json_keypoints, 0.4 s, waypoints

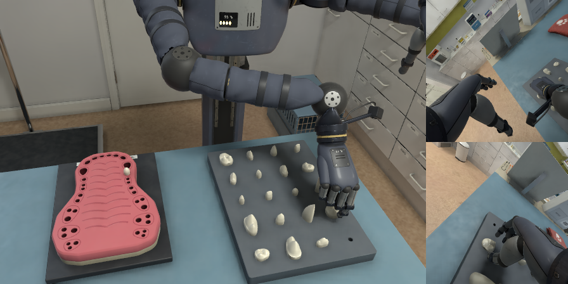R 588 163 60, 0 -1 -100, 100 8 0, 24, tips 15 20 125, 15 74 126, 6 44 74, -10 40 66, -21 39 59. L 546 274 324, 0 0 -100, -100 0 0, 96, tips 15 12 123, 21 -106 124, 4 -106 125, -13 -107 122, -28 -104 102. Base. Camera 1133 -159 682, -77 8 -63, 8 100 2
{"right": {"points": [588.2, 163.6, 180.2, 566.1, 161.0, 60.2, 610.1, 164.7, 60.2], "thumb": [15.3, 19.6, 125.0], "index": [15.3, 73.8, 125.6], "middle": [6.4, 43.6, 74.2], "ring": [-9.7, 40.3, 66.2], "little": [-21.5, 38.7, 59.4]}, "left": {"points": [545.8, 273.9, 444.4, 487.8, 273.8, 324.4, 603.8, 273.9, 324.3], "thumb": [15.1, 12.0, 123.1], "index": [21.1, -105.6, 124.2], "middle": [4.0, -106.2, 125.3], "ring": [-12.5, -106.9, 121.5], "little": [-28.1, -104.4, 102.2]}, "base": [0.0, 0.0, 0.000]}

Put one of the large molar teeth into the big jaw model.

{"right": {"points": [588.0, 162.7, 160.6, 566.0, 160.9, 40.6, 610.0, 165.0, 40.6], "thumb": [15.2, 19.8, 124.9], "index": [15.2, 73.5, 125.6], "middle": [6.4, 43.5, 73.5], "ring": [-9.8, 40.3, 65.4], "little": [-21.3, 38.6, 59.3]}, "left": {"points": [545.9, 273.8, 444.4, 487.9, 273.7, 324.4, 603.9, 273.7, 324.4]}, "base": [0.1, 0.0, 0.000]}
